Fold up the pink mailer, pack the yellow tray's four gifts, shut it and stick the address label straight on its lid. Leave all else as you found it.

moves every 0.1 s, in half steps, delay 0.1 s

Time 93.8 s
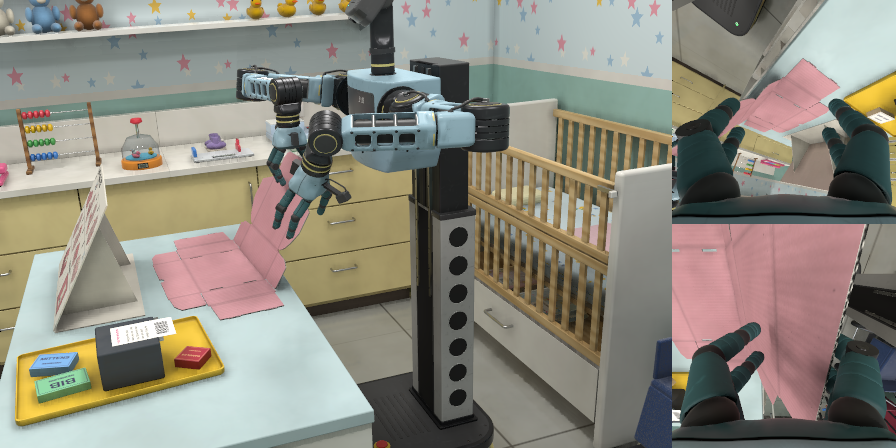C519 R471612675500600500592500539044t519470631i519530631m481530631r481470631e442561746 L480611590469586540444517419092t518555631i519446631m481445631r481554632e573565574

Rt500506500i500495500m500495500r500505500
Rt500506500i500495500m500495500r500505500
Rt500506500i500495500m500495500r500505500
Rt500506500i500495500m500495500r500505500
Rt500506500i500495500m500495500r500505500
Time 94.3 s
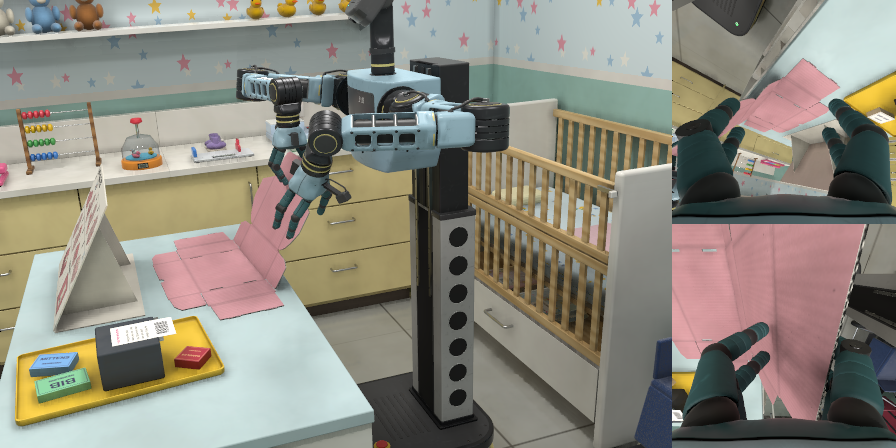C519 R471612675500600500592500539030t519478631i519524631m481523631r481476631e442561746 L480611590469586540444517419092t518555631i519446631m481445631r481554632e573565574

Rt500506500i500495500m500495500r500505500
Rt500506500i500495500m500495500r500505500
Rt500506500i500495500m500495500r500505500
Rt500506500i500495500m500495500r500505500
Rt500501500i500501500m500501500r500505500
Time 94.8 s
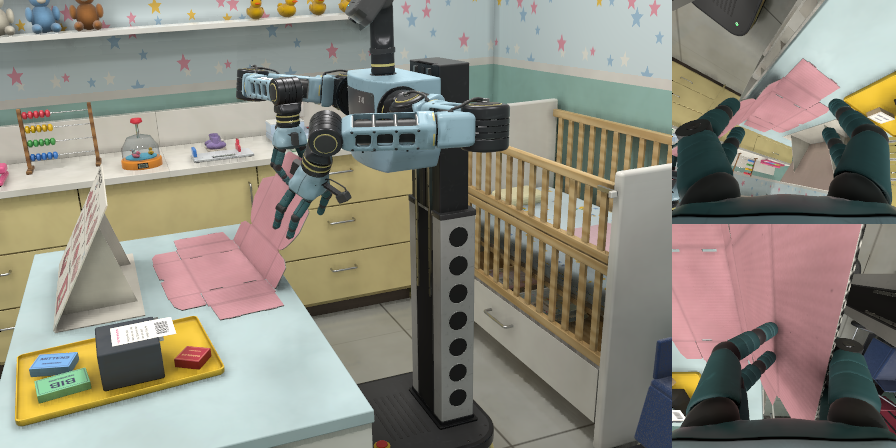C519 R471612675500600500592500539014t519487632i519517631m481516631r481483631e442561746 L480611590469586540444517419092t518555631i519446631m481445631r481554632e573565574

Rt500500499i500502500m500502500r500505500
Rr500505500
Rr500505500
Rt500501499i500498499m500498499r500502499
Rt500509497i500486495m500486495r500513494
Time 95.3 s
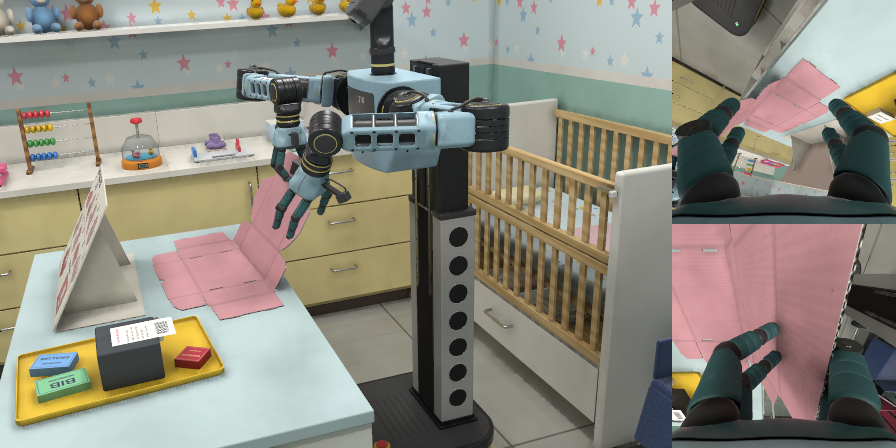C519 R471612675500600500592500539013t519488631i519517631m481517631r481489632e442561746 L480611590469586540444517419092t518555631i519446631m481445631r481554632e573565574

Rt500516493i500475489m500475489r500523487
Rt500518490i500471484m500472484r500529481
Ri500477487m500477487r500526483
Rt500514492
Rt500513493
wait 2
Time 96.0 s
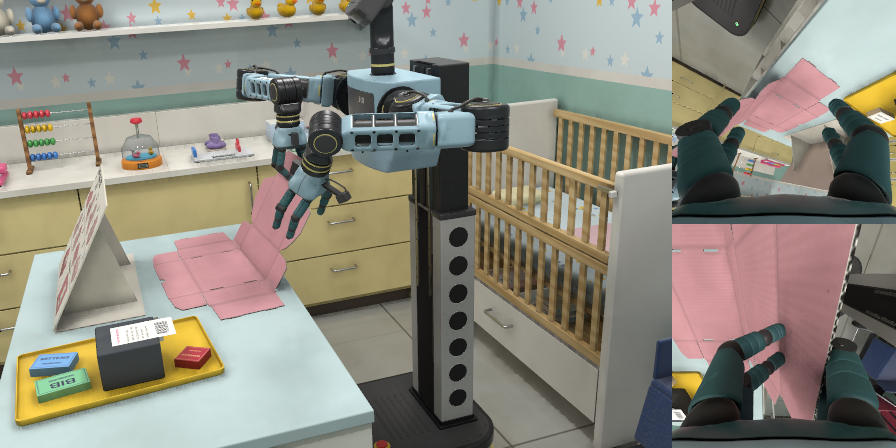C519 R471612675500600500592500539000t519495628i519509629m481509629r481494629e442561746 L480611590469586540444517419092t518555631i519446631m481445631r481554632e573565574

R501484504
R500470510500496500500
R503464536500482500500
R504470568500466500500
R505482595500452500500
R503492612502444499500 L501498504
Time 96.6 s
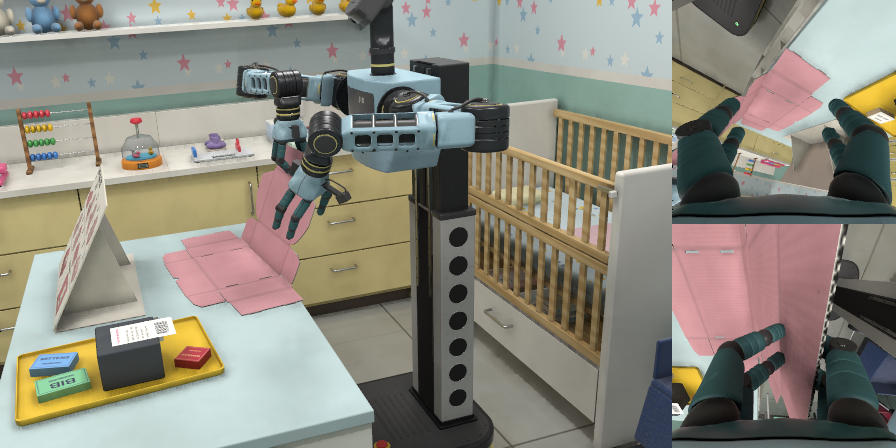C519 R471607680499600499587501548000t519495628i519509628m481508628r481494629e442559754 L480611590469586540444517419092t518555631i519446631m481445631r481554632e573565574

R502498617502440499500
R497500614503438500500
R484500601503436500500
R469500587503436500500
R453500577504438499500
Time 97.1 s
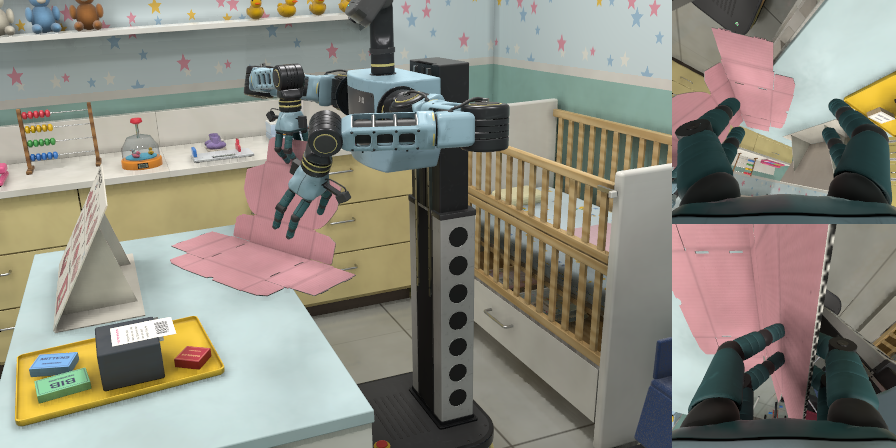C519 R471607700499600499564501577000t519495628i519508628m481508628r481495629e446563772 L480611590469586540444517419092t518555631i519446631m481445631r481554632e573565574

R443502570503438500500
R438502563503438500500
R434500559503438500500
R423500542503438500500
R411500526503438500500
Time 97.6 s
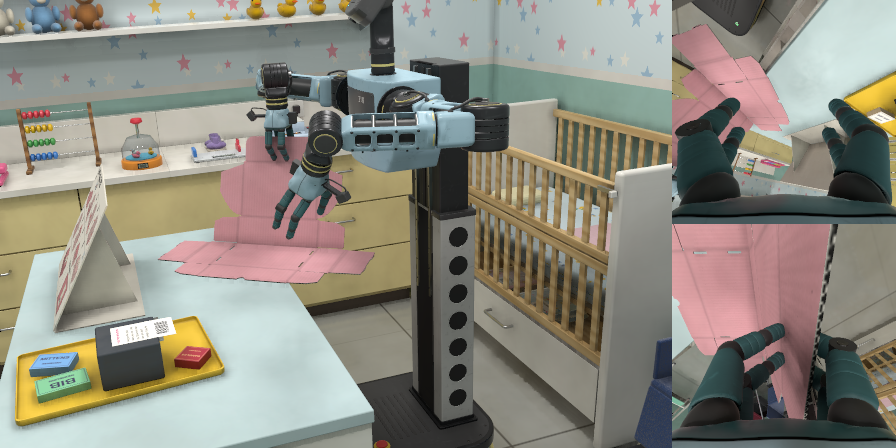C519 R460607714500600500526500597000t519495628i519508628m481508628r481494629e454567788 L480611590469586540444517419092t518555631i519446631m481445631r481554632e573565574

R401500509504438502500e498502497
R396500500504438502500
R394500494504438502500
R393500489502438503500
R398500476502438503500
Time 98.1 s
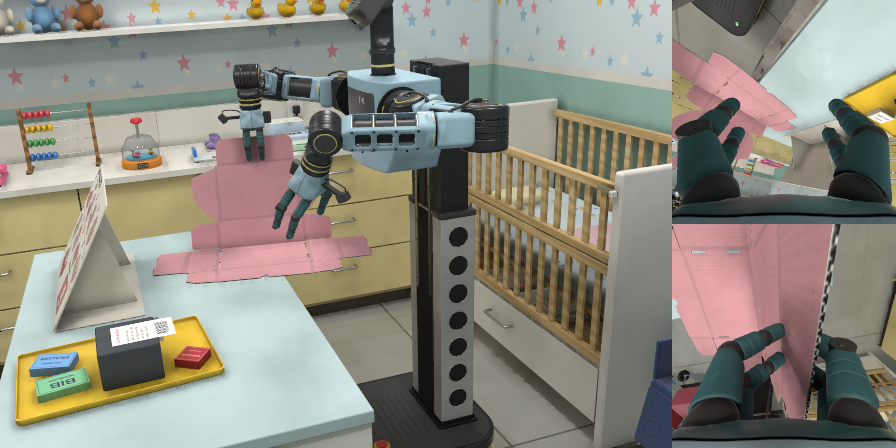C519 R441607716500600501484499599000t519495628i519508628m481508628r481494629e454568789 L480611590469586540444517419092t518555631i519446631m481445631r481554632e573566574

R403500464502438503500
R406500451504438505500
R410500443504438505500
R412500439502438506500
R418500437502438506500
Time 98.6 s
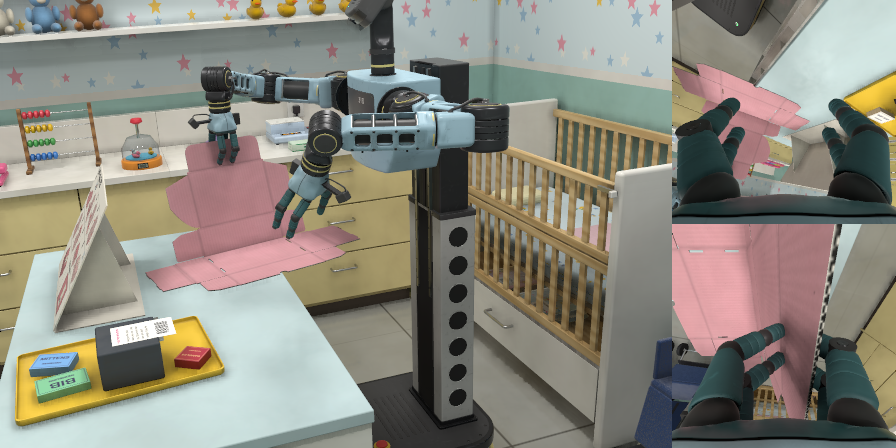C519 R419607708499600503441497580000t519495628i519508628m481508628r481494629e446568775 L480611590469587540444517419092t518555631i519446631m481445631r481554632e573566574

R428500430502438506500
R437500419502438506500
R447500412502438506500
R452500406501438507500
R458500403502438509500
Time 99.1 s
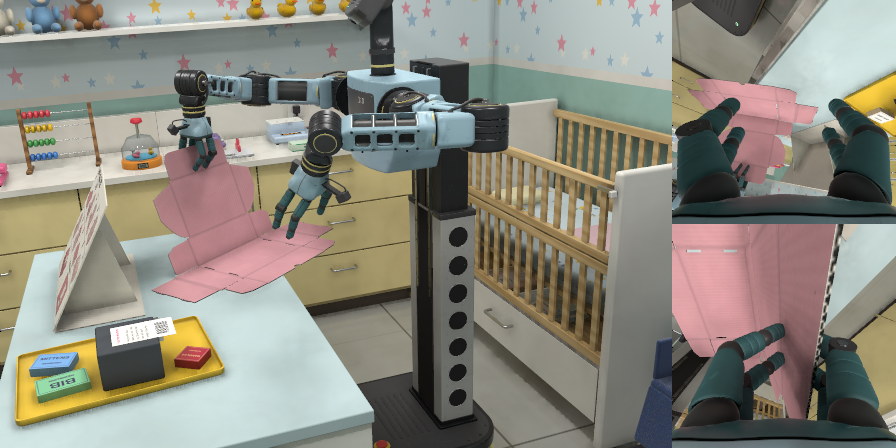C519 R405606694496600503413495549000t519495628i519508628m481508628r481494629e442566756 L480611590469587540444517419092t518555631i519446631m481445631r481554632e573566574

R462500403502438509500
R475500403501440507500
R488500403499442506500
R499500404498442504500
R506500404498442504500
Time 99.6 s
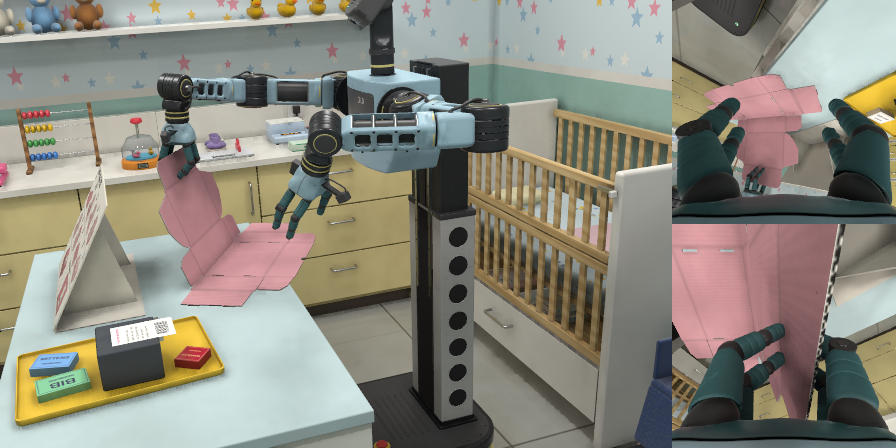C519 R398606676493600501401493513000t519495628i519508628m481508628r481494629e442565740 L480611590469587540444517419092t518555631i519446631m481445631r481554632e573566574

R509500404500442503500
R509502407500446503500
R508512425500458503500
R506522449498470504500
R505530474
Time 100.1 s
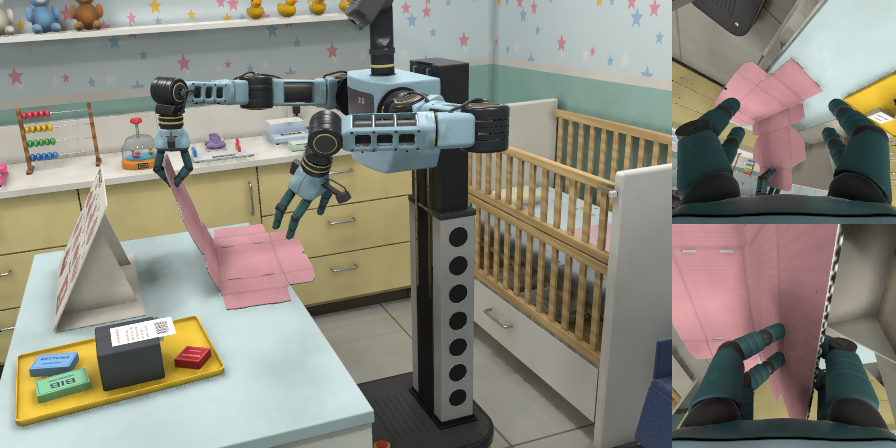C519 R399607658493600498403493476000t519495628i519508628m481508628r481494629e448563720 L480611590469587540444517419092t518555631i519446631m481445631r481554632e573566574

R504530489
R503524498m500477486r500524485
hold
hold
hold
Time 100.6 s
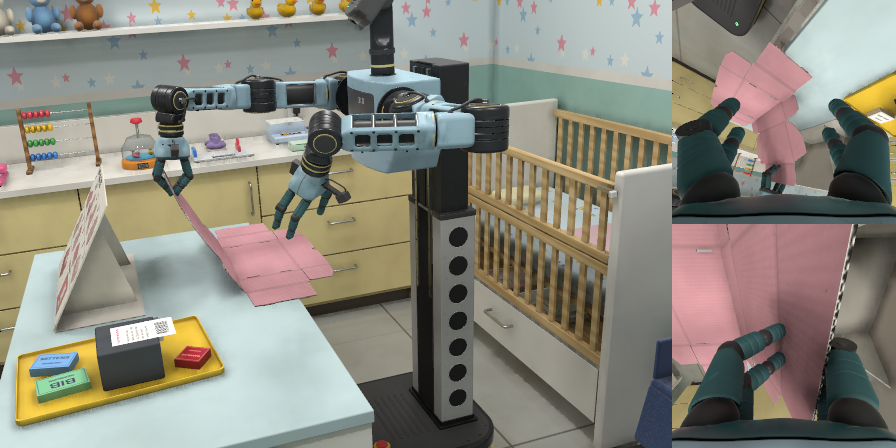C519 R399611655492600497405491469000t519495628i519509629m481509629r481495629e449565717 L480611590469586540444517419092t518555631i519446631m481445631r481554632e573566574

R506504501
hold
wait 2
Rt500507497i500488494m500487494r500512494 L491514517511504507500t500496500i500505500m500505500r500496500
Rt500500501i500499500m500499500r500499500 L479530534523510513500
Rt500498500i500502500m500502500r500498500 L466548551534516521500t500496500m500505500
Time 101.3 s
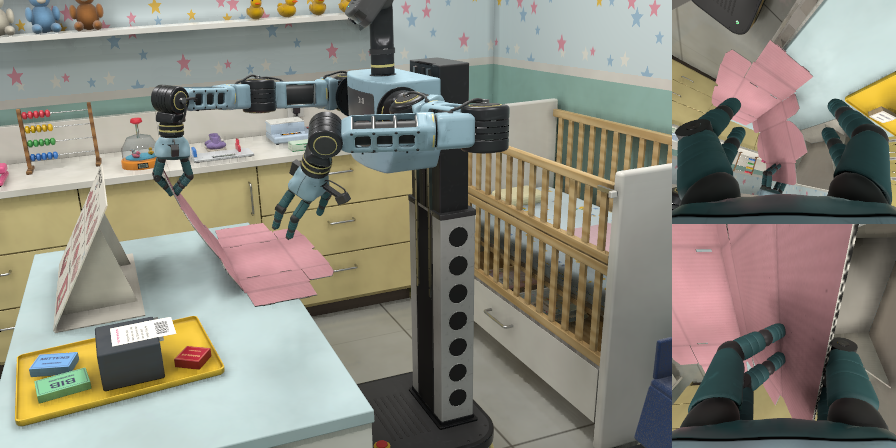C519 R399611655492600497405491469000t519494628i519510629m481510629r481494629e449565717 L479613592468584544442519421087t518552631i519449631m481448631r481552632e573566573

Rt500496500i500503500m500503500r500496500 L458558563544520527500t500499500m500501500r500499500
Rt500487501i500511500m500511500r500486501 L453566570549522530500t500491501i500514501m500514501r500487501
Rt500470502i500527501m500527501r500470501 L452568572549520530500t500498500i500501500m500501500r500498500
Rt500457500i500543499m500543499r500454498 L459570575551516526500t500492500i500513500m500514500r500488500
R504496502t500470501i500533500m500538499r500468500 L474568574553512520500t500503499i500494499m500495499r500504499
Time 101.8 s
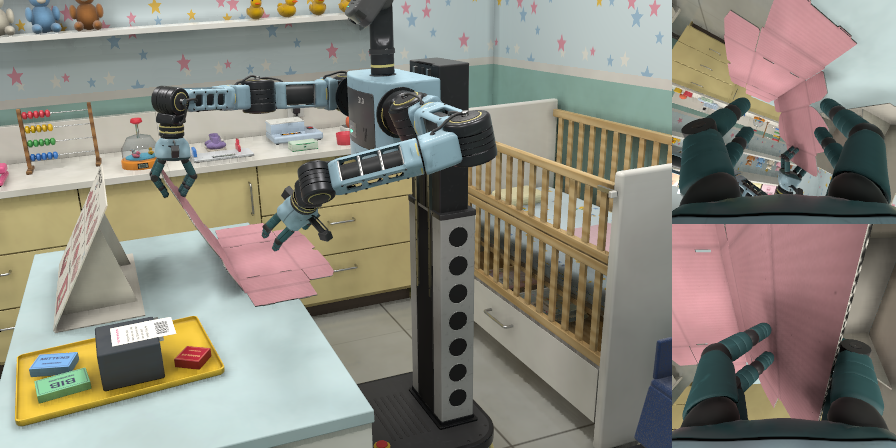C519 R399612654492600497405491469040t519472631i519528630m481528631r481474631e449565718 L470624605464562570428530437074t518546632i519456632m481456632r481545632e566570571

R511470504500500500500t500487500i500515500m500516500r500484500 L503560569552502502500
R519442508i500501501m500500501r500497501 L534550560549494485500
R528408514r500501501 L560540552545486470500
R540392519500504500500 L574534546542484460500
R568404536499522498500m500498500 L579530543540482457500
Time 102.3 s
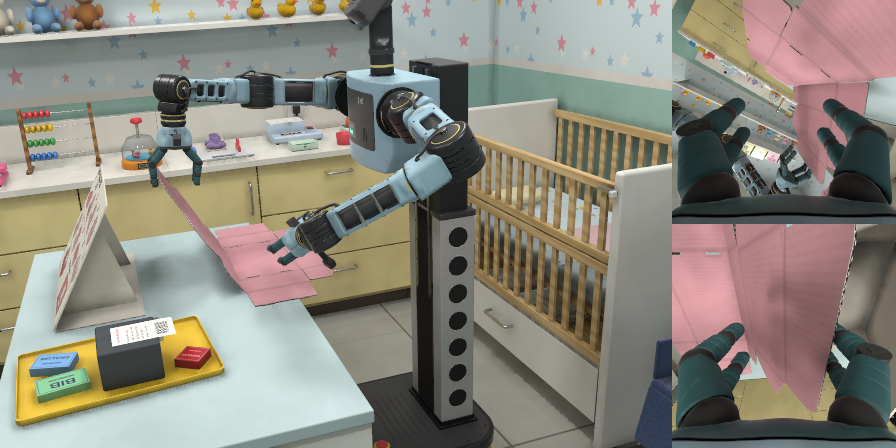C519 R401602655491600497405491469082t519451631i519550631m481550631r481451631e449562719 L474634617465536587431552450081t518549631i519452631m481452631r481548631e559576569

R596430555498542497500 L580528542540482454500
R620456574499560496500e470476615 L580528542537482453500
R631478583498570494500e478470616 L580528542539484452500
R625504580499578493500e489470600 L580528542538484455500
R610530569498586491500e493488579 L582528540540484454500
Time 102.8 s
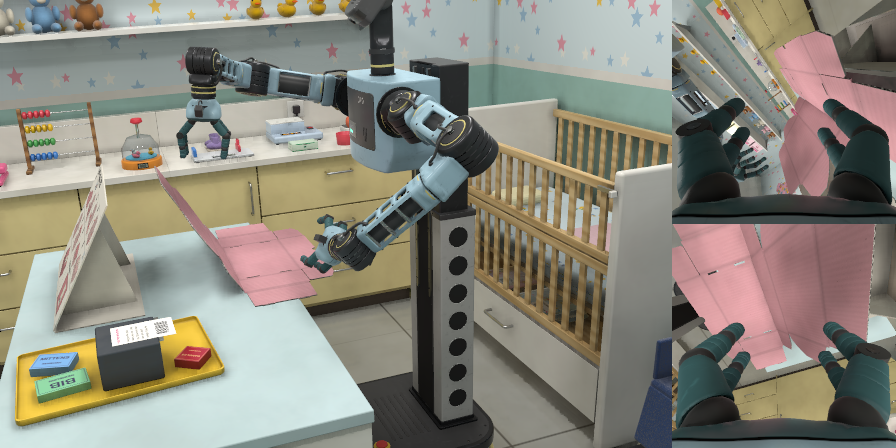C519 R424591667491600498401491506082t519451631i519549631m481549631r481452631e444554741 L491641626463522590462585463081t518549631i519451631m481451631r481548631e565574571

R584552553499590488500e494508561 L582528540538484455500
R564568544499592488500e494518548 L580530542538484455500
R552576538497592490500e494526538 L575532548538482455500
R549580538498592491500 L565534558537482459500
R550580535497592492500 L542536574531480471500
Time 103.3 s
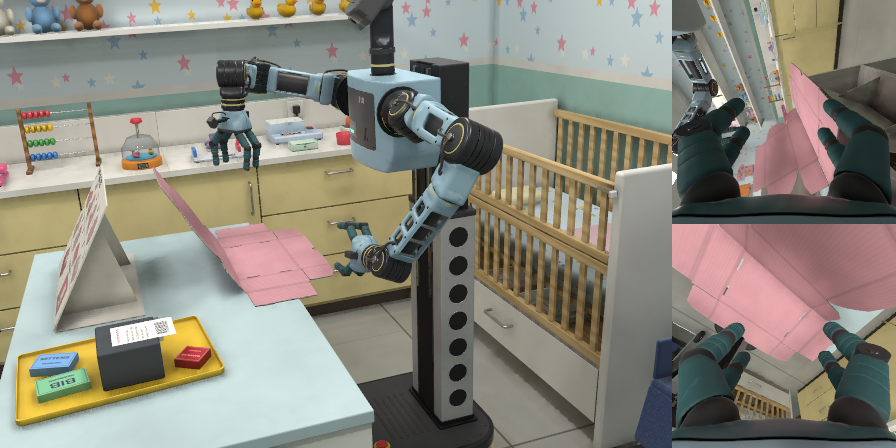C519 R437602675495600500419496559082t519451631i519549631m481549631r481452631e443556750 L505646633458511590491598483081t518549631i519451631m481451631r481548631e566574571

R547582534497590492500 L513538589525480486500
R534596527498580494500 L489540597518480497500
R516614521499566496500e495558516 L476542602514482502500e441590505
R495632506499542496500 L470542602511482504500
R476644496 L467540601509482505500
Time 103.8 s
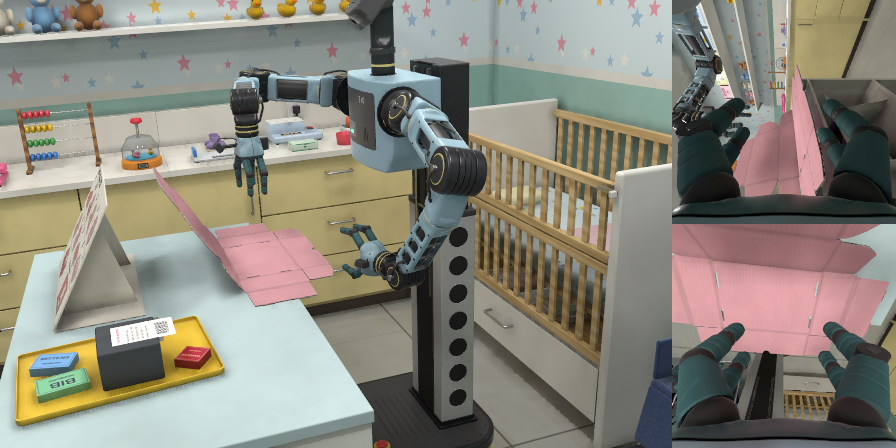C519 R443624680500600500465500594082t519451631i519549631m481549631r481452631e442566757 L505654652445499584500600501081t518549631i519451631m481451631r481548631e557590572

R467650490499508498500 L464536597506482505500
R467648490 L459528587505484504500
R475638494 L453518570502490503500
R486622498 L448508553
R494596499 L445504543
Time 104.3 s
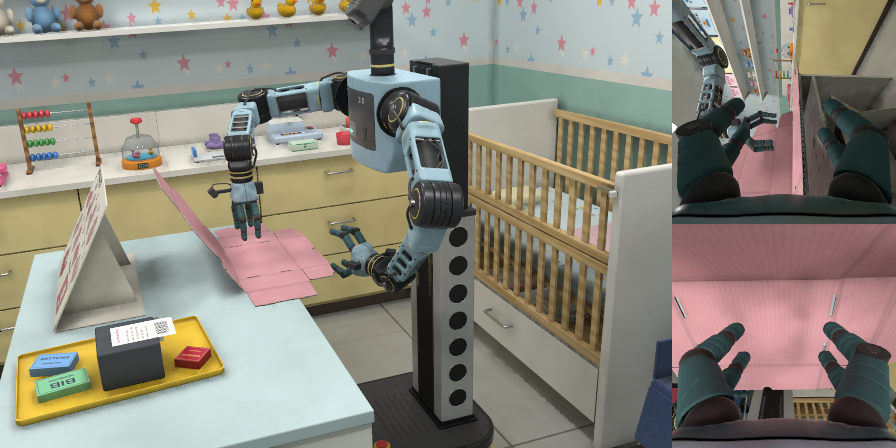C519 R438650679501600501469500595082t519451631i519549631m481549631r481452631e442577753 L498660667438494578497600505081t518549631i519451631m481451631r481548631e550604577

R498574501 L444500536
R501550502 L450498531
R501536502 L458498525
L473498518
hold
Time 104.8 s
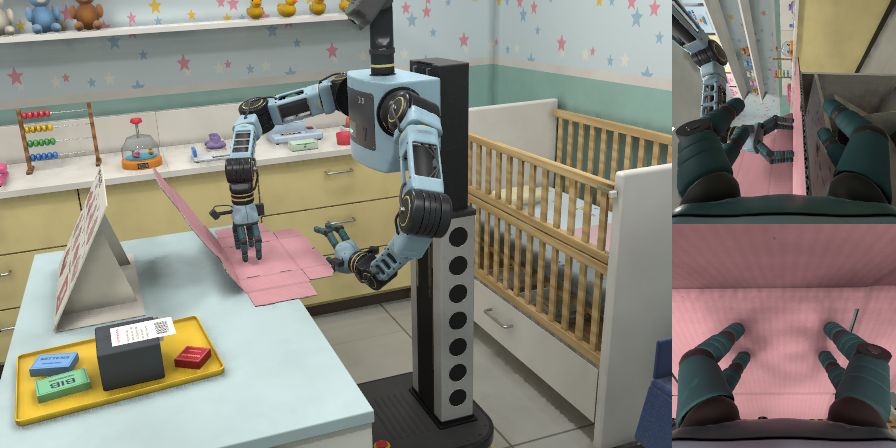C519 R437662679500600500468500595082t519451631i519549631m481549631r481452631e443584751 L488660674438494578496600505081t518549631i519451631m481451631r481548631e545610580

Ri500499500
Rm500499500r500499500
hold
Ri500498500
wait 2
Ri500498501m500498501r500499501 L500500500
R501512502
hold
Ri500497501 L500500500
hold
Rr500498500
Rm500498501 L500500500
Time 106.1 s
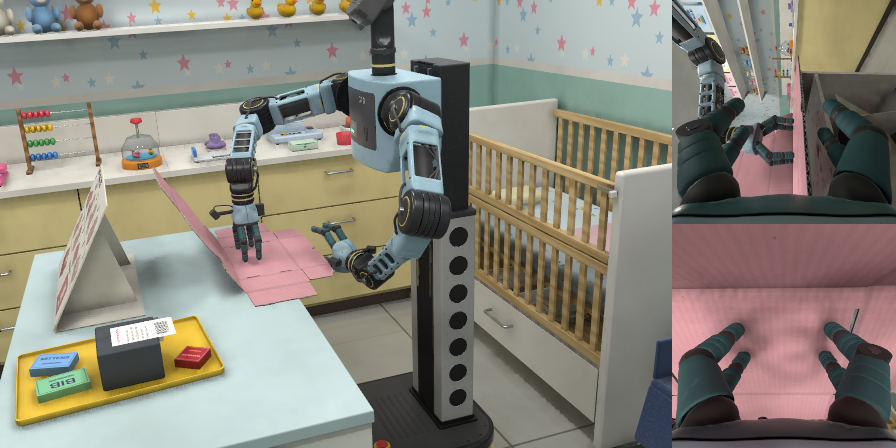C519 R437662679500600500468500595082t519451631i519549631m481549631r481452631e443585751 L487660675438495578497600504081t518549631i519451631m481451631r481548631e544611581

L501494502
L504482502
L505466504
Ri500497501r500498501 L502454503499498498500e509474483
Rm500497501 L498446501498498497500
Ri500496501 L493444501496498495500
